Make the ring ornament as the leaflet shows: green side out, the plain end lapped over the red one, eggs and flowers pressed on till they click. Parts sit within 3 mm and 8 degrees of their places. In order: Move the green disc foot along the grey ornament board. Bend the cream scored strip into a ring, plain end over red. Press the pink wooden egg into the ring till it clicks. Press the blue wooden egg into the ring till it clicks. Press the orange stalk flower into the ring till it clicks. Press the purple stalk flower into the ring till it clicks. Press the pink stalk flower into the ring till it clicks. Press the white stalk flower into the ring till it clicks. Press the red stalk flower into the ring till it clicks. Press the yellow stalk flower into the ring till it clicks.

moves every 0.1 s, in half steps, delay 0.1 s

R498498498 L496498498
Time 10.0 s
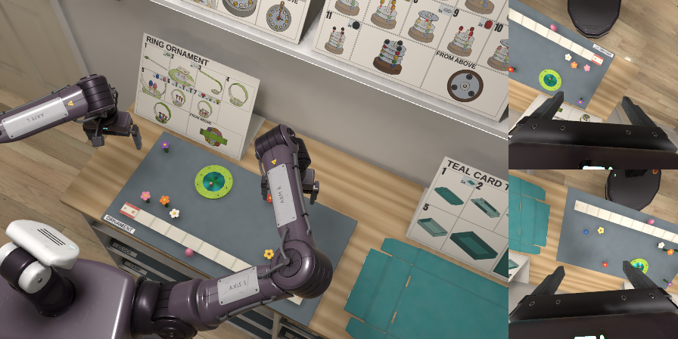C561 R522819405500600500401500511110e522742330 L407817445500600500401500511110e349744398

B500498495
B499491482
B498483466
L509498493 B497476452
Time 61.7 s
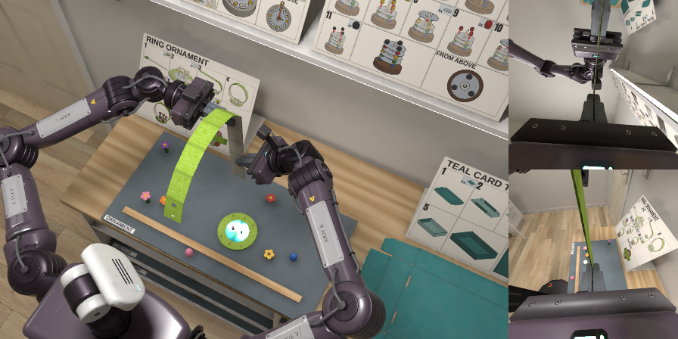C561 R491795419432564535546500589001e545745312 L490752419589500453547499589000e359772413

L484502473531500482500
L484502471533500480500
L484504469537500481500
L484506467542500479500
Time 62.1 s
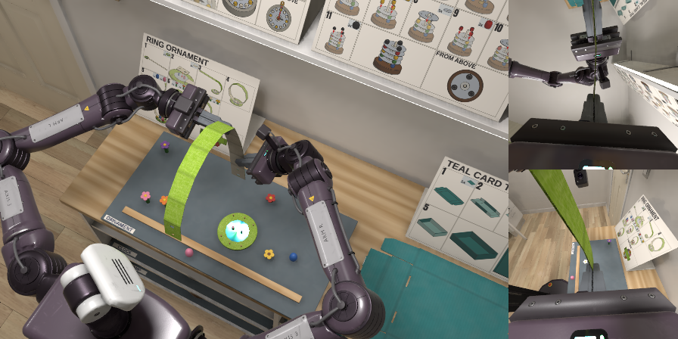C561 R491795419432564535546500589001e545745312 L487753413589500454544467584000e354771410

L484510467542502477500
L482514467544502477500e481494489
L482516467546500475500
L482518465548500475500
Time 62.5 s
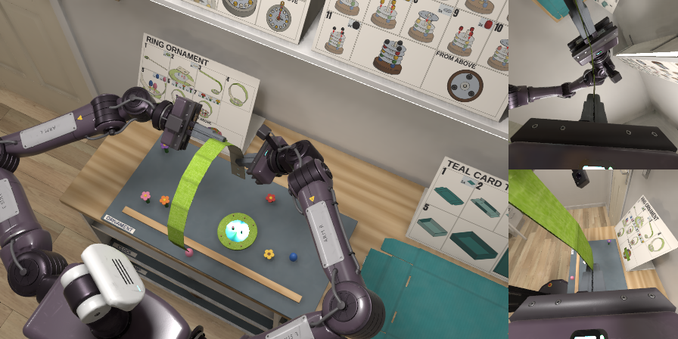C561 R491795419432564535546500589001e545745312 L484755407589500454536438569000e350771408

L482522467548502473500
L484526469550502474500
L486528471550500474500
L486530471552500474500
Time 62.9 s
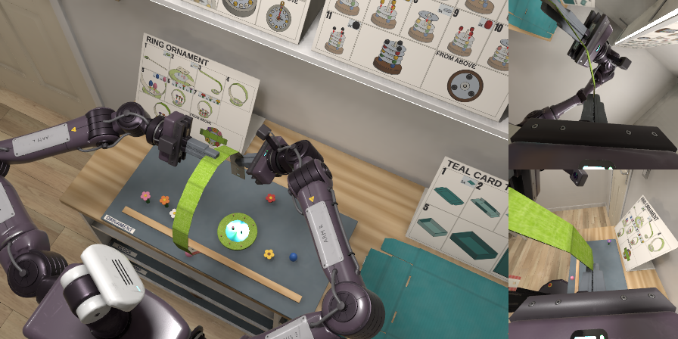C561 R491795419432564535546500589001e545745312 L480761401589500454521411540000e344772405

L488532473552502474500e488502493
L490534477552502474500e490496493
L491536479552502474500
L491536481550502474500
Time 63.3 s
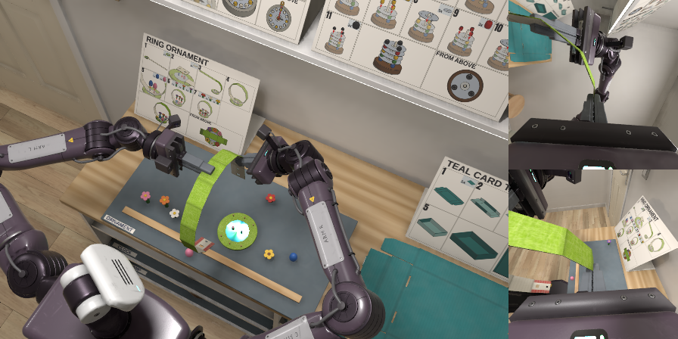C561 R491795419432564536547500588001e545745312 L478768396589500454501400502000e341772403

L493536485550502476500
L495534490550502476500
L497534490548502475500
L497534492546500477500
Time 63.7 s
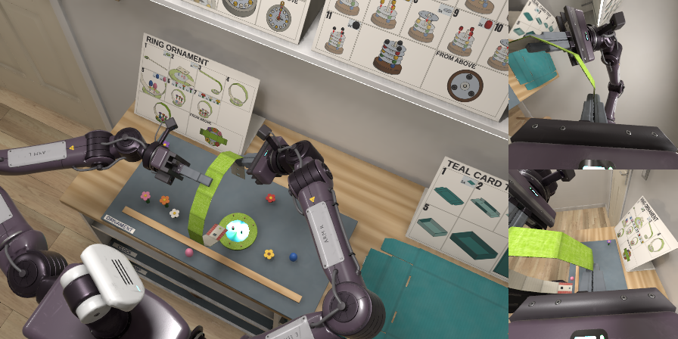C561 R491795419432564536547500588001e545746312 L476777393588500453479410461000e339774402

L498532494544502479500
R500500496500500498500 L500530498542502479500e508500507
L500528498539502481500e510496507
L502526500537500483500e506496504
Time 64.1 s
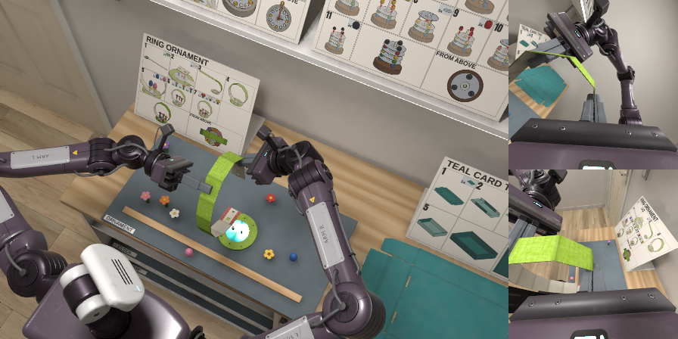C561 R491795419432564536547500588001e545745312 L476783393588499453467428439000e339775402

L502522500535500484500e506498504
L502518502529500488500e510498507
R498498498 L500512500519500493500e506500504
Le504496502
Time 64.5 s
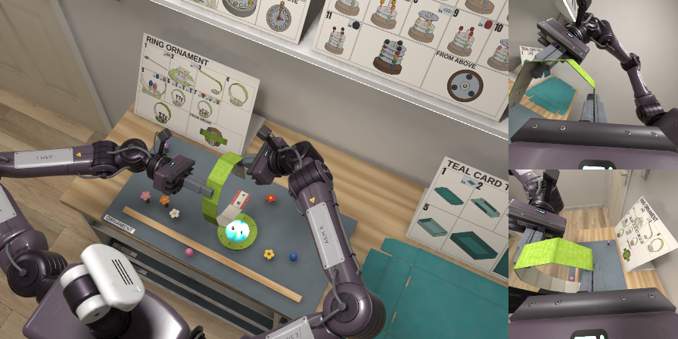C561 R491795419432564536547500588001e545746312 L477788394589500453460449424000e340775403

hold
hold
hold
R500498496499502488500 L494496496492504497500
